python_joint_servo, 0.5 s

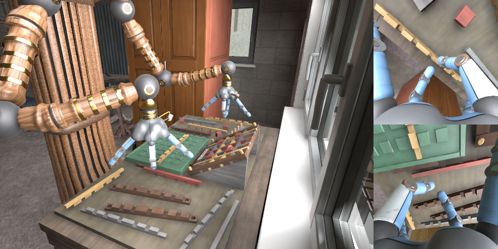R joints 82 41 -107 122 40 -102 102, 490 -267 91, 1 1 -100, 48 -87 0, 16, tips 0 -18 179, 141 0 162, 0 18 179, -146 0 157. L joints 58 27 -56 92 23 -106 89, 638 414 65, 0 0 -100, -6 -100 0, 16, tips 0 18 179, 144 0 160, 0 -18 178, -146 0 157. Torso joints 457. Base. Camera 845 -893 531, -31 87 -38, 94 33 -1
right.servo_j([1.431, 0.723, -1.869, 2.123, 0.706, -1.787, 1.786])
right.gripper.move(0.016)
right.move_thumb(0.000, -0.018, 0.179)
right.move_index(0.141, 0.000, 0.162)
right.move_middle(0.000, 0.018, 0.179)
right.move_ring(-0.146, 0.000, 0.157)
left.servo_j([1.012, 0.471, -0.980, 1.611, 0.406, -1.858, 1.550])
left.gripper.move(0.016)
left.move_thumb(0.000, 0.018, 0.179)
left.move_index(0.144, 0.000, 0.160)
left.move_middle(0.000, -0.018, 0.178)
left.move_ring(-0.146, 0.000, 0.157)
torso.move(0.457)
base.move(0.000, 0.000, 0.000)

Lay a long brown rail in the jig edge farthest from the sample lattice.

right.servo_j([1.522, 0.787, -1.860, 2.072, 0.757, -1.736, 2.010])
right.move_index(0.146, 0.000, 0.157)
right.move_middle(0.000, 0.019, 0.179)
right.move_ring(-0.145, 0.000, 0.158)
left.servo_j([1.012, 0.472, -0.980, 1.610, 0.406, -1.857, 1.550])
left.move_index(0.147, 0.000, 0.157)
left.move_middle(0.000, -0.018, 0.179)
left.move_ring(-0.147, 0.000, 0.157)
